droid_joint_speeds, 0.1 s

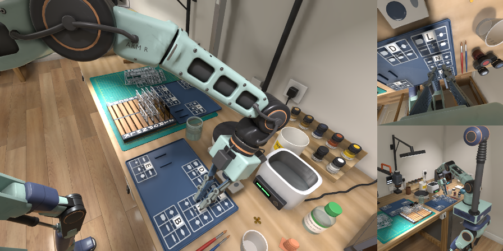R joints 17 71 -14 52 3 82 -24, 516 -261 855, -45 0 -89, -2 -100 1, 14. Torso joints 398. Base. Camera 335 -426 1338, 42 60 -68, 85 -52 6

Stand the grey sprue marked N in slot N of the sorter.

[0.03, 0.01, 0.02, 0.20, 0.01, -0.19, -0.04, 0.90, 0.000, 0.000, 0.000, 0.00]
